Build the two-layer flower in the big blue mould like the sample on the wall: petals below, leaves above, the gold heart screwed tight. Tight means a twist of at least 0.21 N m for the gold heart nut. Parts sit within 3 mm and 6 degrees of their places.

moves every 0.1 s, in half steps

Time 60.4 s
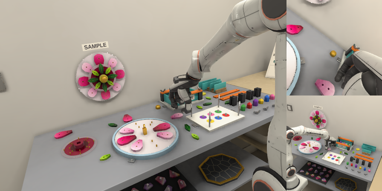C521 R531600447501600498460502591023t524535655i524598657m509561605r486557594l470555585e559494324

R496520514
hold
hold
R501498499501500501500
hold
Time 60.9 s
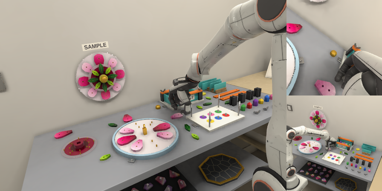C521 R531602448500600499460501592023t524535655i524598657m509561605r486557594l470555585e559494327

hold
R499512499
R496522498
R497522497
R500514500
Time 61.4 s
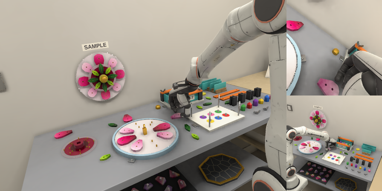C521 R530606448500600499460501592023t524535655i524598657m509561605r486557594l470555585e559494328

hold
hold
hold
Rt501508500i501495500
hold
Ri500495500
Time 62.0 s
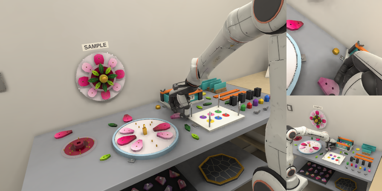C521 R530607448500600499460501592017t524540655i524595657m509561605r486557594l470555585e559495329

Rt500500499i500497499
Rt500505497i501492497m500500497r500501497l500501497
Rt501511495i503487494m500499495r500500496l501500496
Rt501514495i502486494r500500496l501501496
R500498497t501516495i502485494m500500495r500500496l501501496
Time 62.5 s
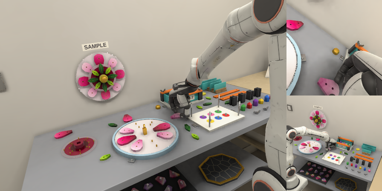C521 R530607448500600499460501592017t524539655i524594656m509561601r486557590l470556581e559495329

Rt501516494m500500495r500500496l501501496
R501498499i503485494r500501496
Rm500500496r500501496l500501497
Rm500500496r500501496l500501497
hold
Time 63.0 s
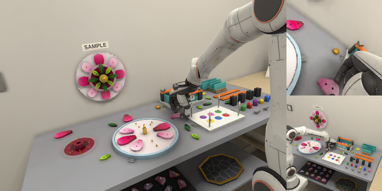C521 R530606448500600499460501592017t524539655i524594657m509561594r486558584l470558576e559495328

R499490499m500501496r500501496l500501497
R497472497500498500500
R484454491500490500500
R463438482500476500500m500502498r499502499l500501499
R443444473500462500500
